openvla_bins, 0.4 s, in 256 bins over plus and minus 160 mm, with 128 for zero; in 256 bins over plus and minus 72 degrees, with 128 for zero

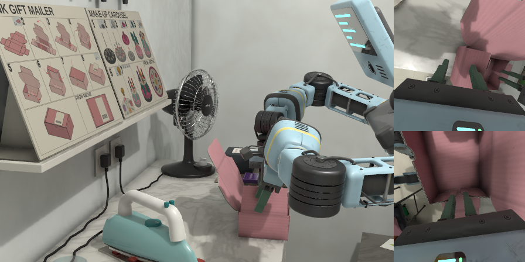R 208 182 1582, -3 99 13, -100 -4 8, 20. L 162 180 1361, -28 83 48, 13 -46 88, 50. Base. Camera 558, 1 -98 -20

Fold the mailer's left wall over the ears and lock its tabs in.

128 128 128 128 128 128 55 124 150 156 149 130 133 116 128 128 128
